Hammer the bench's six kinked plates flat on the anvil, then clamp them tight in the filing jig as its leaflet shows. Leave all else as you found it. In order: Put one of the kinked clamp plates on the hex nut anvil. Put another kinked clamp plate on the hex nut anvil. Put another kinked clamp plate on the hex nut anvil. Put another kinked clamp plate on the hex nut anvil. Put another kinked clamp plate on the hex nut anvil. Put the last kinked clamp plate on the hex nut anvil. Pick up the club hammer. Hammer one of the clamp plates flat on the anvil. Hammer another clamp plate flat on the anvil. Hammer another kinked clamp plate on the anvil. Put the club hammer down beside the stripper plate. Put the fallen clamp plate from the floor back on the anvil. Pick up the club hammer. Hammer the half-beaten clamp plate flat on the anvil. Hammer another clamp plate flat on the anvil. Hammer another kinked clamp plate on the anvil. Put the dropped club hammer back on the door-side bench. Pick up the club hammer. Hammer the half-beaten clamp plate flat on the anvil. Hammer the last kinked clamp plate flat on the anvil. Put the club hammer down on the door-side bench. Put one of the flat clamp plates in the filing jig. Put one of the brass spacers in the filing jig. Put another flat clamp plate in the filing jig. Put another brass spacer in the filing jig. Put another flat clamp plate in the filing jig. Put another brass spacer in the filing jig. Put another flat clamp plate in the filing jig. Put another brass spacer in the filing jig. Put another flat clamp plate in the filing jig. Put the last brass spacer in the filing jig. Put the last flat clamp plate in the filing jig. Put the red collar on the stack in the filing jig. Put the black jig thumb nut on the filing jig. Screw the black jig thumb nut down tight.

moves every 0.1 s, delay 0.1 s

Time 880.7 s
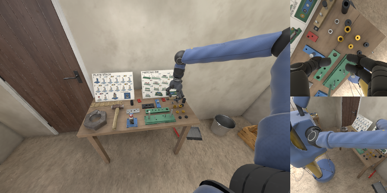C538 R568636421500600499572499430038t500469658i515529660m485529661e640513350 E486538

R554499523501474499500
R551500522501478499500e515514492
R546505519501482499500e513519495
R532519513501488499500
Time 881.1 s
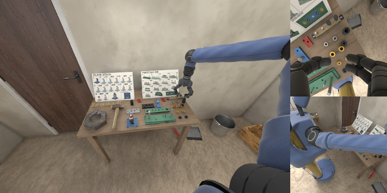C538 R589637430501600499590499457038t500469658i515529660m485529661e647517345 E486538

R517532507e503525506
R505538502e501531509
R500535500501500499500
R499527498
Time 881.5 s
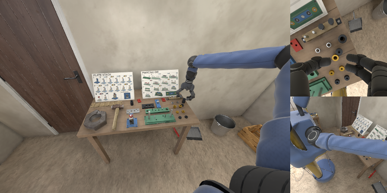C538 R594652432502600499592498461038t500469658i515529660m485529661e648527347 E486538

R499518498
R499509498
hold
hold
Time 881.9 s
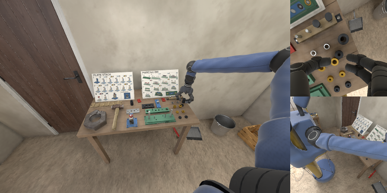C538 R594658432502600500592498461038t500469658i515529660m485529661e648530348 E486538

hold
hold
R500510499e499514504
R500521498499500500500e500524505
R501528497
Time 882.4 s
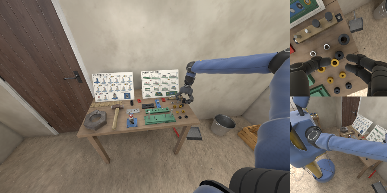C538 R594662432502600499592498462038t500469658i515529660m485529661e648534349 E486538

R500526499
R499522499
R499516498
R499507498
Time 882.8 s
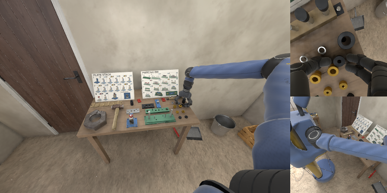C538 R594672432502600499592498462038t500469658i515529660m485529661e647539351 E486538

hold
R499499499
hold
Rt500505500i500496500m500495500
Rt500506500i500495500
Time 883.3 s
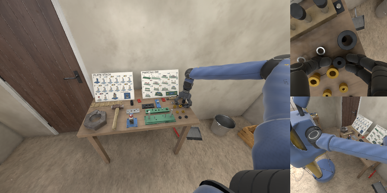C538 R594673432502600499592498461036t500470658i515529660m485528660e647540351 E486538

Ri500495500m500495500
Rt500503500i500495500m500495500
Rt500497500i500495500m500495500
Ri500495500m500500499
